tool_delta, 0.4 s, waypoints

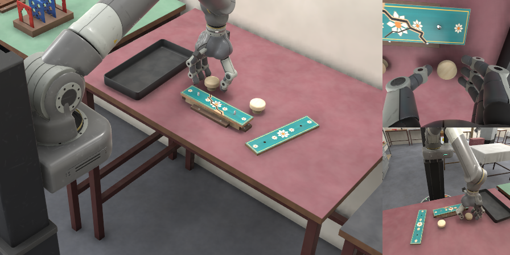R 105 1154 1666, 0 100 0, -76 0 65, 68, tips 0 -45 176, 30 43 178, 0 46 178, -30 43 178. Base. Camera 1988, 2 63 78, 100 -3 0

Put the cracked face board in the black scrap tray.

R500500494500500500502t500498500i500502500m500499500r500502500 B500500500
